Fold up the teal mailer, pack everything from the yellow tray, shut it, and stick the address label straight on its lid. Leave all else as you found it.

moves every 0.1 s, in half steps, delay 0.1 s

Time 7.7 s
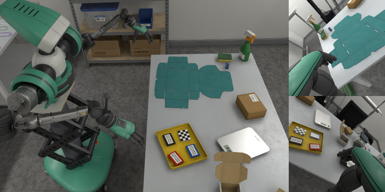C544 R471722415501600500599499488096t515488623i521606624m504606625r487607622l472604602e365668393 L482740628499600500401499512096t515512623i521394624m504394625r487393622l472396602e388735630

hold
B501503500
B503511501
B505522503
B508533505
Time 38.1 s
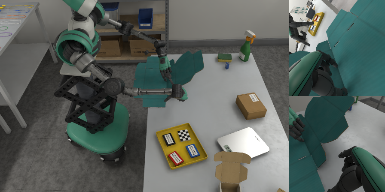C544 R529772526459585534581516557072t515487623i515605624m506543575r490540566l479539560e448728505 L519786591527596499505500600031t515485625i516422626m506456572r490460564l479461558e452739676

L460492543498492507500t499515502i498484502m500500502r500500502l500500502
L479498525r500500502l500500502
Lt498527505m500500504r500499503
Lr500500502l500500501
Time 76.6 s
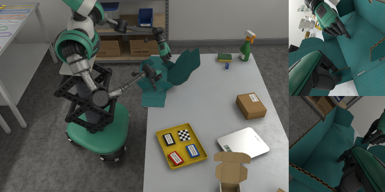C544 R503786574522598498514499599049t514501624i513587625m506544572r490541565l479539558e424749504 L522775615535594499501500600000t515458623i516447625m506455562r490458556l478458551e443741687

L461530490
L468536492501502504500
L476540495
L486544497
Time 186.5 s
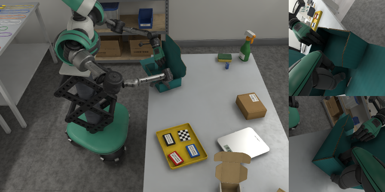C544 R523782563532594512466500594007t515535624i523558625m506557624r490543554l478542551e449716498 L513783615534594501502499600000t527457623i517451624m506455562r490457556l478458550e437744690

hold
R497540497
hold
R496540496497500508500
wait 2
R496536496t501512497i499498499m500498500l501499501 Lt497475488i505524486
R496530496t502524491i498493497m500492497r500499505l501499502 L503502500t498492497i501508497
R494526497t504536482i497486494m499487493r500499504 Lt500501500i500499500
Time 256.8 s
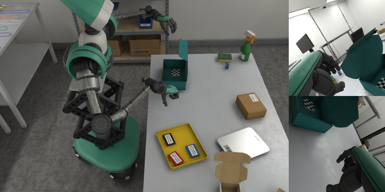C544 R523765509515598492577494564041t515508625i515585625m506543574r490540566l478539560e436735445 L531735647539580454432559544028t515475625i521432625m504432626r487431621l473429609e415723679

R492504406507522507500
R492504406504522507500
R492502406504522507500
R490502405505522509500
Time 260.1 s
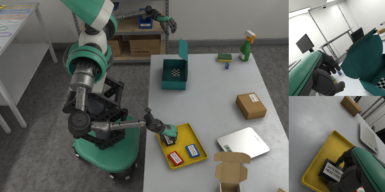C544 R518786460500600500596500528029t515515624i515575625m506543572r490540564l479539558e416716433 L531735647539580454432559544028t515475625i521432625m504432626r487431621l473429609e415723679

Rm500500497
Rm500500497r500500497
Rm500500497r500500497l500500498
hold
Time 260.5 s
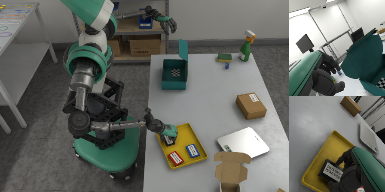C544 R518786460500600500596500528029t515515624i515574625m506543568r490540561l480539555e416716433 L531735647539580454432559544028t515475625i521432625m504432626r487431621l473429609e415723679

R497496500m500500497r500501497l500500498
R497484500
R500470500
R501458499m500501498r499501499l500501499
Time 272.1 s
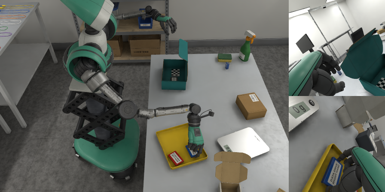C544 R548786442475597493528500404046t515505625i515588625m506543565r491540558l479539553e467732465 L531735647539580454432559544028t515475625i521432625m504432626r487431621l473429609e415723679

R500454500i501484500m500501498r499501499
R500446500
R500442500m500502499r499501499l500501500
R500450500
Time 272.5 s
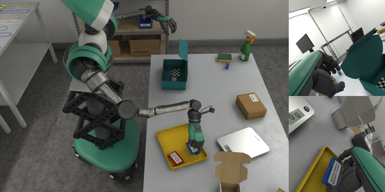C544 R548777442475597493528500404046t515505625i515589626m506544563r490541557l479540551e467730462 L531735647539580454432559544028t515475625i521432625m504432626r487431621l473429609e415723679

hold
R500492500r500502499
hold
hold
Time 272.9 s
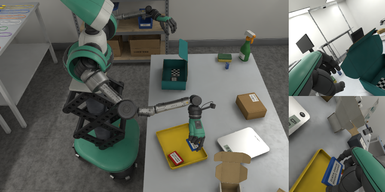C544 R548771442475597493528500404047t515505625i515589626m506545562r490542556l478541551e467728461 L531735647539580454432559544028t515475625i521432625m504432626r487431621l473429609e415723679

R494492555499474501500
R488484610500448500500
R484480641501434501500
R483480640501434501500e479514492
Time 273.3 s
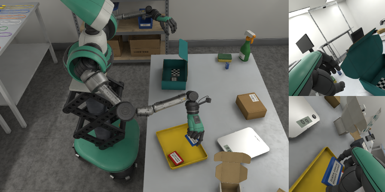C544 R547770452477597488544500410047t515505625i515589626m506545562r490543556l478541551e464731460 L531735647539580454432559544028t515475625i521432625m504432626r487431621l473429609e415723679

R484482641501434501500e489510497
R484482641501434501500e497508503
R484482641501434501500e504510510
R484480641501434501500e509506516
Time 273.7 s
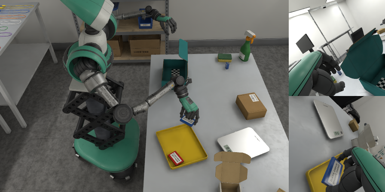C544 R544766480484596479580500439047t515505625i515589626m506545562r490543556l478541551e461733459 L531735647539580454432559544028t515475625i521432625m504432626r487431621l473429609e415723680

R483480640503434500500
R484480638503434500500
R483480637501434501500
R483480637501434501500
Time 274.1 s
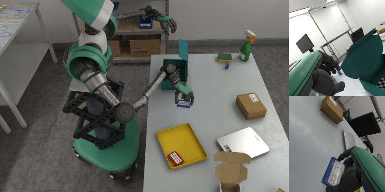C544 R541762508495596474598500482047t515505625i515589626m506545562r490543556l478541551e463735463 L531735647539580454432559544028t515475625i521432625m504432626r487431621l473429609e415723680

R477482634501434501500e526498533
R469484631503436500500e524498532
R456486626503436500500e517500530
R446490624503434500500e514504533
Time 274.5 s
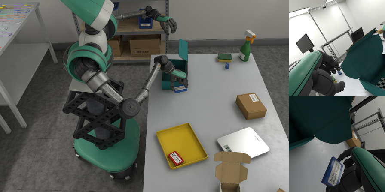C544 R537758536507596474596501528047t515505625i515589626m506545562r490543556l478541551e469735470 L531735647539580454432559544028t515475625i521432625m504432626r487431621l473429609e415723680

R448492623501434501500e517502536
R458500622501434501500e523500545
R479504627501434501500
R497510629503434500500
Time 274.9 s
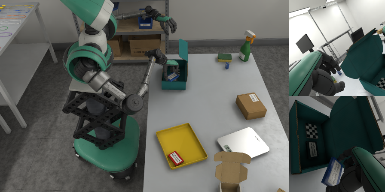C544 R527757561517596480573501568047t515505625i515589626m506545562r490543556l478541551e473735478 L531735647539580454432559544028t515475625i521432625m504432626r487431621l473429609e415723679

R510512631504434502500
R517516629501436501500
R520526618501444501500
R521538598503452500500t502516500
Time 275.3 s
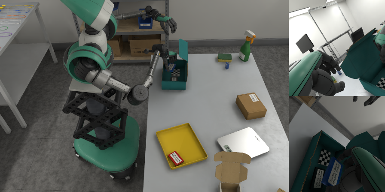C544 R528760588524597490535501594047t515505625i515589626m506545562r490543556l478541551e479732494 L531735647539580454432559544028t515475625i521432625m504432626r487431621l473429609e415723680

R525558565503466500500
R526572533503480500500e500496535
R527576511e501496516
R526568498e503492506
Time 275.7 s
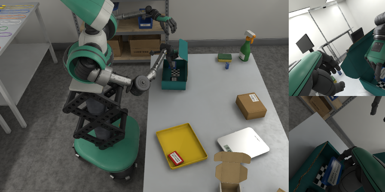C544 R532770604525597496510501600047t516505625i515589626m506545562r490543556l478541551e480730508 L531735647539580454432559544028t515475625i521432625m504432626r487431621l473429609e415723680

R519556496e504492502
R511542498t500512500i501488500e506490500
R506522497t500504500i500496500e506490497
R503504497t500499500i500501500e506488495
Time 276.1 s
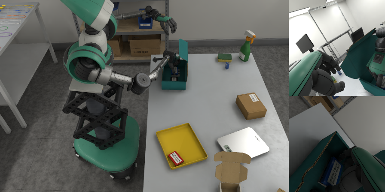C544 R536782604525597497509501600047t516505625i515589626m506545562r490543556l478541551e481729509 L531735647539580454432559544028t515475625i521432625m504432626r487431621l473429609e415723679

Rt500499500i500501500e506486495
R499496499t500498500i500502500
R500494500t500498500i500502500
Rt500494500i500506500m500499502r500499501l500499501
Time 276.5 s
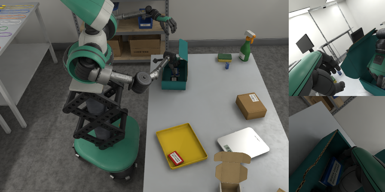C544 R537783604525597497509500600050t516503625i515591625m506545562r490543556l478541551e483726508 L531735647539580454432559544028t515475625i521432625m504432626r487431621l473429609e415723679

Rm500498506r500499502l500499504
Rm500498507r500498506l500499503
Rt499499500i500501500m500499507r500499504l501499506
Rm500500506r500498506
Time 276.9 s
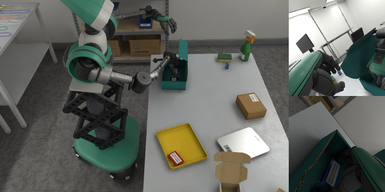C544 R537782604525597497509500600058t516497625i515597625m506543568r490542558l478540554e483726508 L531735647539580454432559544028t515475625i521432625m504432626r487431621l473429609e415723679

Rr500499505l501499504
R499498501t500499500e493514501
Rm500500501r500500502e481532506
Rm500500501r500500501e474542513
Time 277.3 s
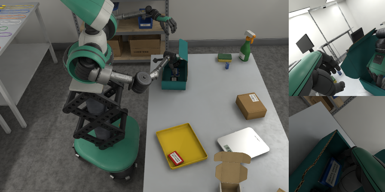C544 R537782604525597497509500600058t515497625i515597625m506543573r490540565l479539559e482727509 L531735647539580454432559544028t515475625i521432625m504432626r487431621l473429609e415723679

Re471542516
Re470540520
Re475530518
hold
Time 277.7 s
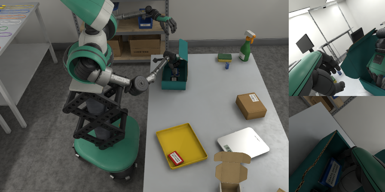C544 R537782604525597498509500600059t515496625i515597625m506543574r490540566l479539559e477735512 L531735647539580454432559544028t515475625i521432625m504432626r487431621l473429609e415723680

R499500499
hold
hold
R497494500
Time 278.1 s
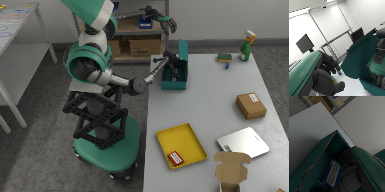C544 R537782603525597497510500600059t515496625i515597625m506543574r490540566l479539559e475737513 L531735647539580454432559544028t515475625i521432625m504432626r487431621l473429609e415723679

R487462501500500497500e516482479
R476428501t500501500i500498500e531462463
R469410490t500507500i500492500e530460456
R468414475501502501500t500511500i500488500e518474455
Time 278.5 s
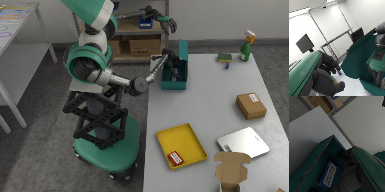C544 R534775604527596497509500600059t515496625i515597626m506543574r490540566l479539559e478734509 L531735647539580454432559544028t515475625i521432625m504432626r487431621l473429609e415723679

R472432441501508504500i500489500
R478452409503514506500t500509500i500496500
R481470381503520506500t500502500i500496500
R483478368504522507500t500502500i500498500
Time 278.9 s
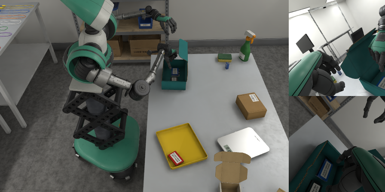C544 R528761593525597497514499599042t515507625i515584626m506543574r490540566l479539559e480731496 L531735647539580454432559544028t515475625i521432625m504432626r487431621l473429609e415723679

R488482361503522509500t500502500
R492486360501522507500
R502492361501522507500
R512496360503522506500t500502500i500495500
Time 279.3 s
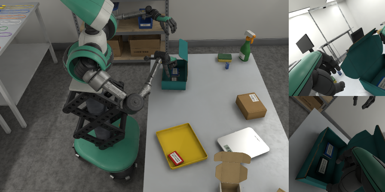C544 R525757566521598496529497596038t515510625i515583626m506543574r490540566l479539559e471733473 L531735647539580454432559544028t515475625i521432625m504432626r487431621l473429609e415723679

R523500361503522506500t500500499i500499500
R527502362503522506500t500503500i500496500
R527504365503520509500t500500499i500502500e447470429
R524506371503520506500i500502500e448466436
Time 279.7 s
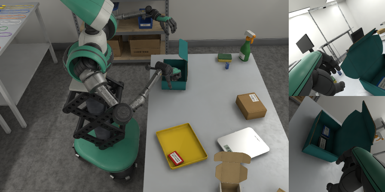C544 R529757538517598496544496590035t515511624i515580626m506543574r490540566l479539559e460730455 L531735647539580454432559544028t515475625i521432625m504432626r487431621l473429609e415723679

R515506379503520506500t500499500
R508508388501518504500
R499510397501516504500
R495510404501514504500
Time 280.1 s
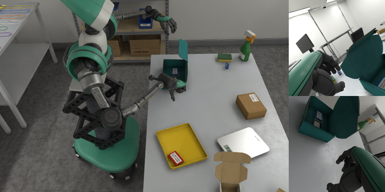C544 R532758513512599496556496583036t515511624i515582626m506543574r490540566l479539559e449724443 L531735647539580454432559544028t515475625i521432625m504432626r487431621l473429609e415723679

R493510405501514504500
R493510405501514504500
R492510404501516504500
R492510404501516504500
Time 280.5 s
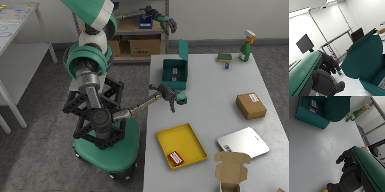C544 R531760493509600497564497577036t515511624i515582626m506543574r490540566l479539559e438718436 L531735647539580454432559544028t515475625i521432625m504432626r487431621l473429609e415723679

R493510405503514503500
R492510406503514503500
R493510405501514504500
R492510404501516504500
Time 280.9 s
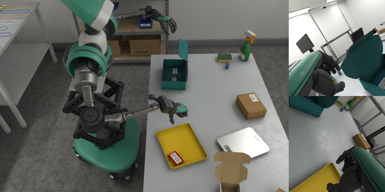C544 R529762474507600498572497570036t515511624i515582626m506543574r490540566l479539559e430710432 L531735647539580454432559544028t515475625i521432625m504432626r487431621l473429609e415723679

R493510405501516504500
R493510405501514504500
R493510405501514504500
R492510404501514504500
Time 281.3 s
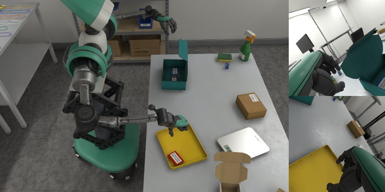C544 R528765454503600498579498562036t515511624i515582626m506543574r490540566l479539559e426706431 L531735647539580454432559544028t515475625i521432625m504432626r487431621l473429609e415723679

R492510404501514504500
R492510412503514503500
R495506445501510501500
R499502479
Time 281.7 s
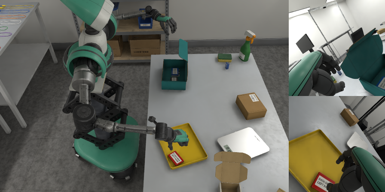C544 R526767435501600500585499553036t515511624i515582626m506543574r490540566l479539559e425705430 L531735647539580454432559544028t515475625i521432625m504432626r487431621l473429609e415723679

hold
hold
R499526499t500499500i500502500
R499550493
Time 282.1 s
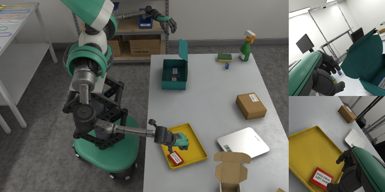C544 R526767432500600500585499552036t515511624i515582626m506543574r490540566l479539559e426705430 L531735647539580454432559544028t515475625i521432625m504432626r487431621l473429609e415723679

R499562493
R500556494
R499548496e508516506
R499540499
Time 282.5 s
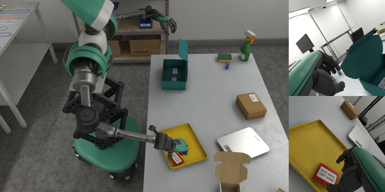C544 R526778431500600500585499552038t515511624i515584626m506543574r490540566l479539559e427710432 L531735647539580454432559544028t515475625i521432625m504432626r487431621l473429609e415723679

R500530500
R499528501
R499516499
hold
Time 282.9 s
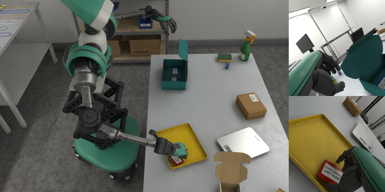C544 R526785431500600500585499552038t515511624i515584626m506543574r490540566l479539559e429713433 L531735647539580454432559544028t515475625i521432625m504432626r487431621l473429609e415723679

R500500500
Rt500503500i500497500
R500500500t500508500i500492500
Rt500507500i500492500
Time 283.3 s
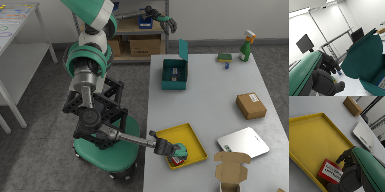C544 R526786431501600500586499552037t515512624i515583626m506543574r490540566l479539559e429714433 L531735647539580454432559544028t515475625i521432625m504432626r487431621l473429609e415723679

Rt500504500i500496500m500500499
Rt501510499i501490499m500500497r500500498l500501498
Rt501517497i502483497r500500497l501500497
Rm500500497
R499500499t501517497i502481497m500500497r500500497l501501498
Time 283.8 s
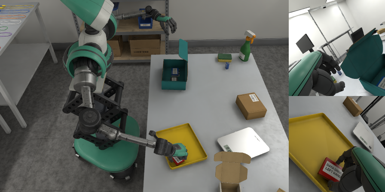C544 R526786431501600500586499552028t515518624i515578626m506543572r490540564l479540558e429714433 L531735647539580454432559544028t515475625i521432625m504432626r487431621l473429609e415723679

Rm500500497r500500497l501500498
Rm500500497l500500498
R497498500m500500497r500500497l500500498
R497486500
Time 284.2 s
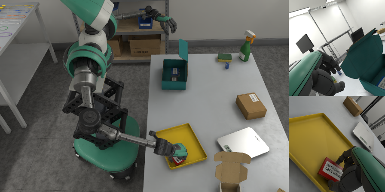C544 R526786431501600500586499552027t515518624i515577626m506544568r490540561l479540555e429713433 L531735647539580454432559544028t515475625i521432625m504432626r487431621l473429609e415723679

R499472499t501518497m500500497r500501497l500501498
R501456499
R501448501
R500444500500502500500m500501498r500501499l500501499
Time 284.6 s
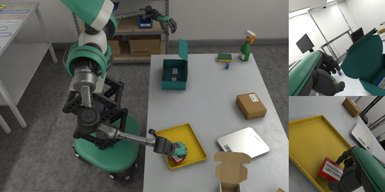C544 R525781430500600500585500552027t515518625i515577626m506544565r490541558l479540553e427711432 L531735647539580454432559544028t515475625i521432625m504432626r487431621l473429609e415723679

R500444500
R499462499
Rm500501499r499501499l500501499
hold
